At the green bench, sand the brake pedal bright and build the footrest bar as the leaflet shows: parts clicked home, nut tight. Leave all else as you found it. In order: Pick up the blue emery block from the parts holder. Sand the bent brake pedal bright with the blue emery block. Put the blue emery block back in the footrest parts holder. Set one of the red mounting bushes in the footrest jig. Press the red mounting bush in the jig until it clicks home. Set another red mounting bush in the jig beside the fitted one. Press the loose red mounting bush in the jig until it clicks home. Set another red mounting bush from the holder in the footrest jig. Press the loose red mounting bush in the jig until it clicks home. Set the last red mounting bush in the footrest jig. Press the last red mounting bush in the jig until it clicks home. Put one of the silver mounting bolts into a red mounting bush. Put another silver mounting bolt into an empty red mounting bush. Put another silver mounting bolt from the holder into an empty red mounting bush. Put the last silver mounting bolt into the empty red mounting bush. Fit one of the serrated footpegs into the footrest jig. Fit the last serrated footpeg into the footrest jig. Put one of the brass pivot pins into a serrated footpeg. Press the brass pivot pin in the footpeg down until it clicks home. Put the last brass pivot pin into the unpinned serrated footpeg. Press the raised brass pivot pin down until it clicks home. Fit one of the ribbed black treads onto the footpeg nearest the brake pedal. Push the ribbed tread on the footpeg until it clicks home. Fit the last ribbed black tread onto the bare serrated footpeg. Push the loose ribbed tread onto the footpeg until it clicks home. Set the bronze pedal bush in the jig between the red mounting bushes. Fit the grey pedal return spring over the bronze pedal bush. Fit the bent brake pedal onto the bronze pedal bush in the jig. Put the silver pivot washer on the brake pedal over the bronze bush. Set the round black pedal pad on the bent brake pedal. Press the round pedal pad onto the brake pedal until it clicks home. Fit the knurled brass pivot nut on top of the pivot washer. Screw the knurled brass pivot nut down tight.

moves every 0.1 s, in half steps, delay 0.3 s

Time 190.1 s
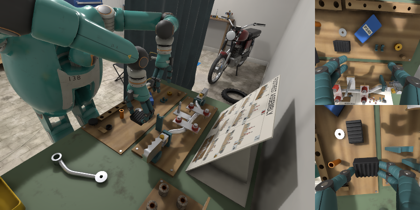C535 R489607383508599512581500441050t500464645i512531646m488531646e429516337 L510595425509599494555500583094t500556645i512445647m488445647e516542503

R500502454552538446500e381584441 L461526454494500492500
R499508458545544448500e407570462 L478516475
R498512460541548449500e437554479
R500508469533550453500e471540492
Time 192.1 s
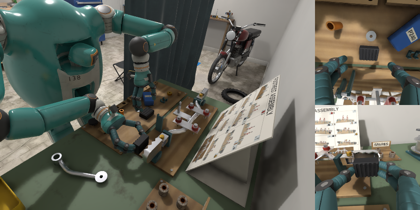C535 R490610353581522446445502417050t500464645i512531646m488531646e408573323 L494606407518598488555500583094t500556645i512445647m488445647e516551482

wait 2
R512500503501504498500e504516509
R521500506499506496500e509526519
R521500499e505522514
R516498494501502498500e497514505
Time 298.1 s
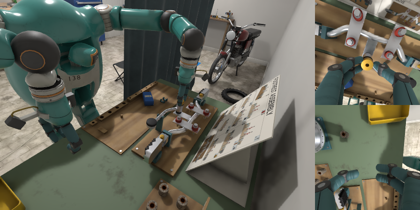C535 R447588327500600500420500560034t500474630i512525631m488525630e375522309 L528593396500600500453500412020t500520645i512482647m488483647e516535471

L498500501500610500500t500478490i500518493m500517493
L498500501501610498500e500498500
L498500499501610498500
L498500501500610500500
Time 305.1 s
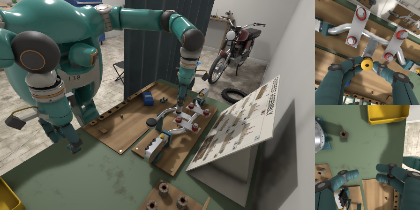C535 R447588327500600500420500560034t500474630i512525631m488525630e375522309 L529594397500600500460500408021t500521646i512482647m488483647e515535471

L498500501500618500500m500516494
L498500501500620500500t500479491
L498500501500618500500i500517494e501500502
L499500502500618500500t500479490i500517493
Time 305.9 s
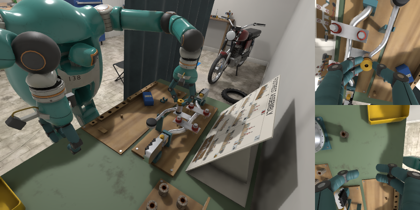C535 R447588327500600500420500560034t500474630i512525631m488525630e375523309 L528594397500600500412500548018t500517645i512483646m488483646e516536471

L500500500501618498500
L500500500501620498500
L498500499500620500500e500498500
L498500499502618501500
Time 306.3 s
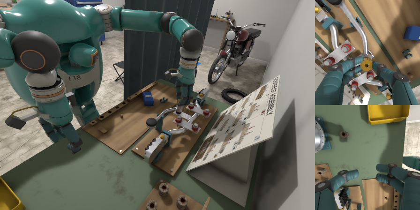C535 R447588327500600500420500560034t500474630i512525631m488525630e375522309 L528594397500600500493500600017t500517645i512483646m488483646e516537472

L498500499502618501500
L498500499500618500500
L498500499500620500500e500498500
L498500499501618498500
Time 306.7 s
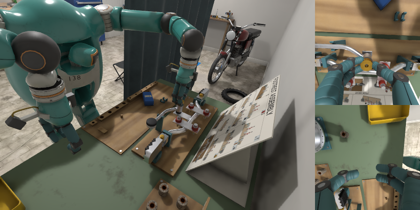C535 R447588327500600500420500560034t500474630i512525631m488525630e375522309 L529594397500600500573500568017t500518645i512483646m488483646e516537471

L498500499501618498500
L498500499502618501500
L498500499502618501500
L498500501500618500500e500496500
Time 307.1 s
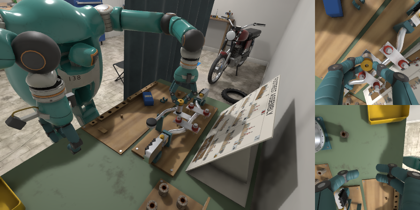C535 R447588327500600500420500560034t500474630i512525631m488525630e375523309 L529594397500600500600500497017t500518645i512484646m488483646e516537471

L498500501500610500500
L498500501501570498500
hold
L499500502500504500500
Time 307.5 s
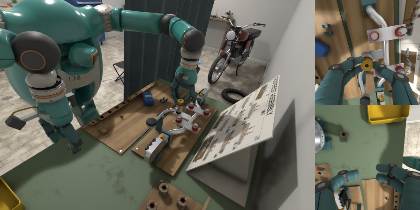C535 R447588327500600500420500560034t500474630i512525631m488525630e375522309 L529594396500600500561500420017t500518645i512484646m488484646e516538471

hold
hold
L499498502t500482493i500513495m500513495
L499498502500490500500t500494498i500505499m500505499
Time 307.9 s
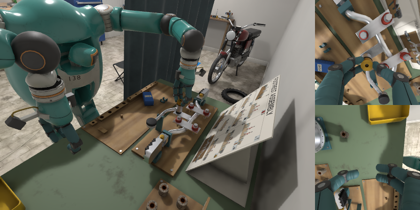C535 R447588327500600500420500560034t500474630i512525631m488525630e375522309 L529594396500600500533500406017t500518645i512484646m488484646e516538471

L499498502500450500500t500501500i500499500m500499500
L499500502500406500500t500502500i500498500m500498500
L501502502500386500500t500502500i500497500m500497500e499496502
L501502502499382502500t500502500i500496500m500497500
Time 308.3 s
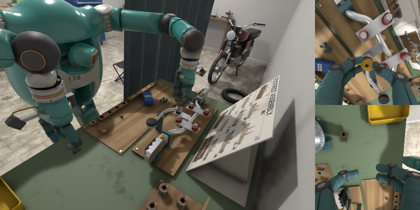C535 R447588327500600500420500560034t500474630i512525631m488525630e375522309 L529594396500600500540500408019t500519646i512483647m488483646e516538471

L501500504499382502500t500502499
L499500504500382500500m500498500e501496502
L499498502500382500500
L498498499500382500500i500499500m500499500
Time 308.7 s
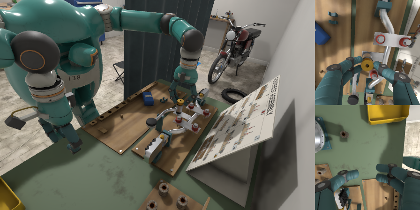C535 R447588327500600500420500560034t500474630i512525631m488525630e375522309 L529594397500600500595500469026t500522646i512480647m488480647e516538471

L498500499499382502500m500499500
L498502499499384502500e500494500
L498502499500382500500
L498498499500382500500
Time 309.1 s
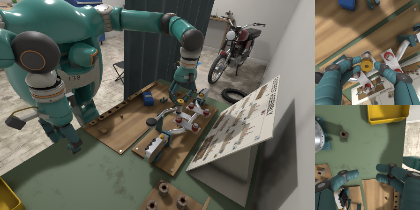C535 R447588327500600500420500560034t500474630i512525631m488525630e375523309 L529594397500600500589500545028t500524645i512478647m488478647e516537472

L498500499500382500500
L498500499500382500500e500496500
L499500498500382500500
L501500498500382500500
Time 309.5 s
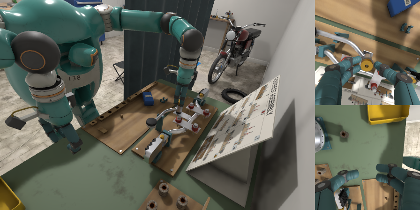C535 R447588327500600500420500560034t500474630i512525631m488525630e375523309 L528594397500600500511500599029t500524645i512478647m488478647e516537471

L501500498498382499500e498496499
L501500498498382499500
L501498498498382501500
L500502500499382502500e501498498
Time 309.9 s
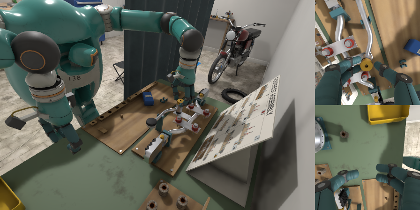C535 R447588327500600500420500560034t500474630i512525631m488525630e375523309 L528594397500600501438500578029t500524645i512478647m488478647e516536471

L501500498500382500500
L501498498500382500500
L500500500500384500500e501494498
L502500501500382500500
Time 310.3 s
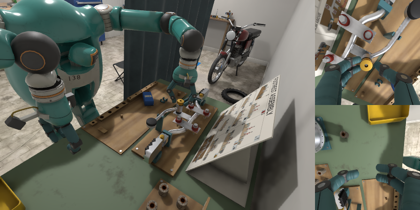C535 R447588327500600500420500560034t500474630i512525631m488525630e375522309 L528594397500600500401500489029t500524645i512478647m488478647e516535471

L502500501499382502500
L502500501499390502500
L502500501500432500500
L500500500501476498500
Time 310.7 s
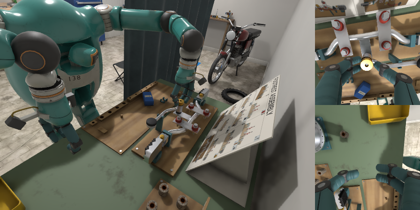C535 R447588327500600500420500560034t500474630i512525631m488525630e375523309 L528594396500600500445500416029t500524645i512478647m488478647e516535471

hold
L500500500500500500500
Lt500497500i500504500m500504500
Lt500496500i500505500m500505500
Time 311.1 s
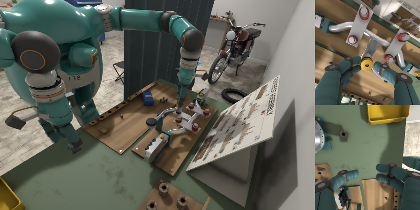C535 R447588327500600500420500560034t500474630i512525631m488525630e375523309 L529594396500600500484500401029t500524645i512478647m488478647e516535471

Li500505500m500505500
Lt500496500i500505500m500505500
L500500500500508500500t500499500i500501500m500501500e500492500
L500502500500546500500t500486495i500511496m500511496e500494500
L498502499500586500500t500472486i500522490m500522490
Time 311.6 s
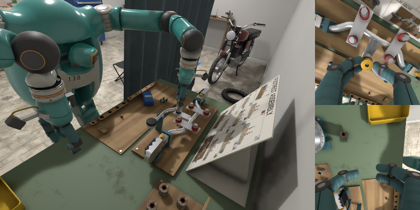C535 R447588327500600500420500560034t500474630i512525631m488525630e375523309 L529594396500600500484500401022t500521645i512481647m488482647e516535471

L498500499500604500500t500464478i500529485m500529485
L498500499500608500500t500470483i500525488m500524489
L498498499500610500500t500476488i500520491m500519492e500500500
L498498499500610500500
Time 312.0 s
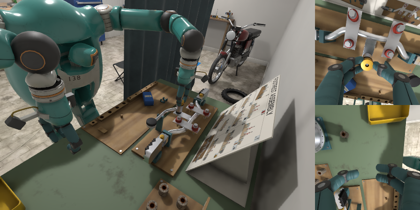C535 R447588327500600500420500560034t500474630i512525631m488525630e375523309 L528594397500600500444500417017t500518644i512484646m488484646e516535471

L498498499500610500500
L498498499500610500500t500475487i500522490m500520491
L498500499500610500500t500471484i500525488m500523489e499498502
L498500499500610500500t500468481i500528486m500526487
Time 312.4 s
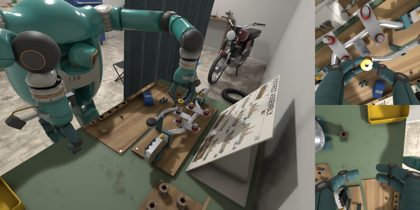C535 R447588327500600500420500560034t500474630i512525631m488525630e375523309 L528594397500600500401500485017t500518644i512483646m488484646e516536471

L498498499500610500500t500467480i500529485m500527486
L498498499500612500500
L498498499500610500500e500498500
L496498501502610501500
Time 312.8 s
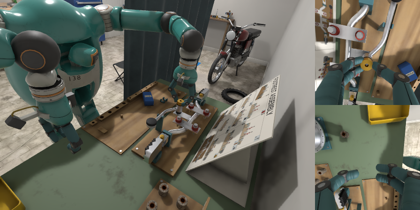C535 R447588327500600500420500560034t500474630i512525631m488525630e375522309 L528594397500600500416500553017t500517644i512483646m488484646e516536471

L496498501502610501500
L496498501502610501500
L496498501502610501500e500498500
L496498501502602501500
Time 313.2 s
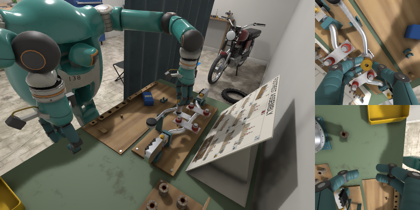C535 R447588327500600500420500560034t500474630i512525631m488525630e375522309 L529595397501600500493500600016t500517644i512483646m488484646e516537472

L495498503500564500500
L495498503500524500500
hold
hold
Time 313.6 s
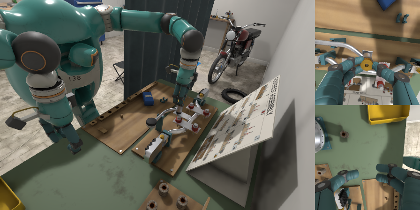C535 R447588327500600500420500560034t500474630i512525631m488525630e375523309 L529595397500600500559500581016t500517644i512483646m488484646e516537471

L495498503502522501500
L495498503502544501500
L495498503502552501500
L497498503502552501500
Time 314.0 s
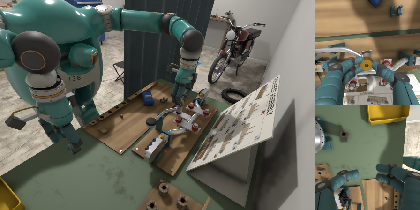C535 R447588327500600500420500560034t500474630i512525631m488525630e375523309 L529595397501600499568500573016t500517644i512484646m488484646e516537472

L497498503502552501500
L497498503500550500500e498494499
L497498503500532500500
hold
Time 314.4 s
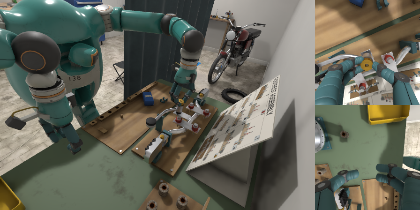C535 R447588327500600500420500560034t500474630i512525631m488525630e375523309 L529595397500600500591500542016t500517644i512484646m488485646e516538471

hold
hold
hold
L498498501502524501500
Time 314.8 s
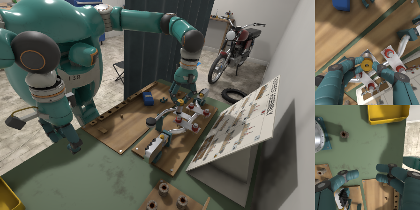C535 R447588327500600500420500560034t500474630i512525631m488525630e375522309 L529595397500600499597500525016t500518644i512484646m488484646e516537471

L498498501502546499500
L498498501501554498500
L498498501500550500500
L498498501500532500500
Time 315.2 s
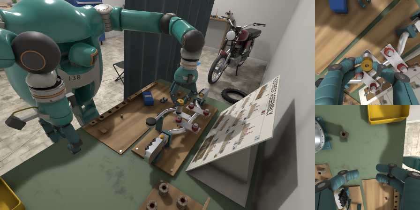C535 R447588327500600500420500560034t500474630i512525631m488525630e375522309 L529595397500600500600500509016t500518644i512484646m488485646e515537471

hold
hold
L499500502t500474486i500522490m500520491
L500500500t500491497i500508498m500507498
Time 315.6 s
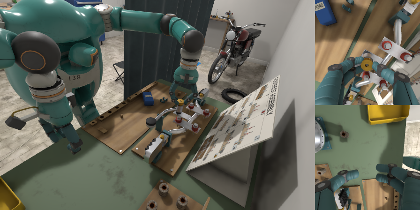C535 R447588327500600500420500560034t500474630i512525631m488525630e375522309 L529595396500600500599500486016t500518644i512484646m488485645e516538471

L500498500t500501500i500499500m500499500
Lt500502500i500499500m500498500
Lt500502500i500498500m500497500
L500496500t500503500i500497500m500496500
L500492500t500511500i500489500m500487500
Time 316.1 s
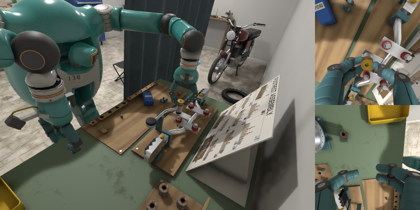C535 R447588327500600500420500560034t500474630i512525631m488525630e375522309 L529594396500600500599500486020t500520645i512481646m488484646e515538471

L500488500t500510501i500490500
L500480500t500506501m500492501
L499472504
L489470518
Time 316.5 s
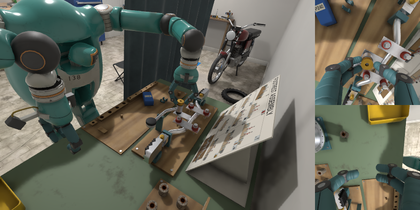C535 R447588327500600500420500560034t500474630i512525631m488525630e375522309 L529593396500600500599500485035t500527645i512475646m488475646e515537471

L479470534
L468470551e506476555
L460472564
L457472567
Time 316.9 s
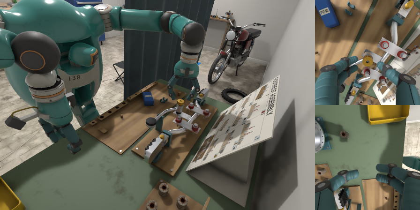C535 R447588327500600500420500560034t500474630i512525631m488525630e375522309 L528588398500600500599500485044t500531646i512470646m488470647e516535472

L461474562
L468480551
L475486539
L486490521
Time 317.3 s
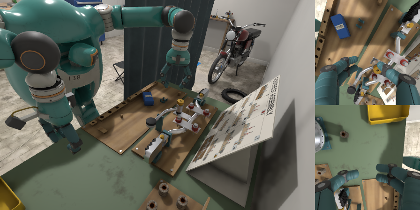C535 R447588327500600500420500560034t500474630i512525631m488525630e375522309 L520582411501600500599499485044t500531646i512470646m488470647e516530486

hold
L500500500
hold
hold
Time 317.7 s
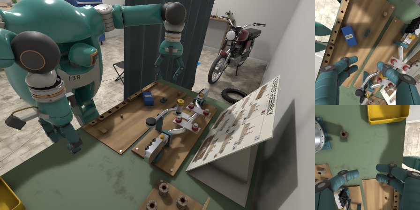C535 R447588327500600500420500560034t500474630i512525631m488525630e375522309 L515578420501600500599499485044t500531646i512470646m488470647e516528495

hold
hold
hold
hold
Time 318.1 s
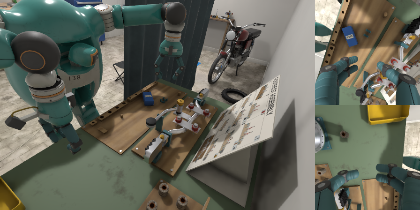C535 R447588327500600500420500560034t500474630i512525631m488525630e375522309 L515578420500600500599500485044t500531646i512470646m488470647e516528495

hold
hold
hold
hold
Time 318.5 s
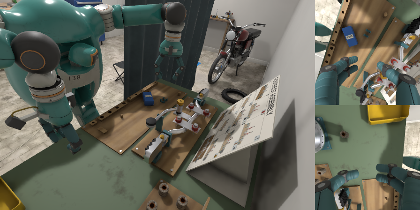C535 R447588327500600500420500560034t500474630i512525631m488525630e375522309 L515579420500600500599500485044t500531646i512470646m488470647e516528495

hold
hold
hold
hold
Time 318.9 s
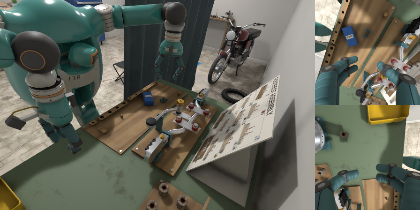C535 R447588327500600500420500560034t500474630i512525631m488525630e375522309 L515579420500600500599500485044t500531646i512470646m488470647e516528495

done
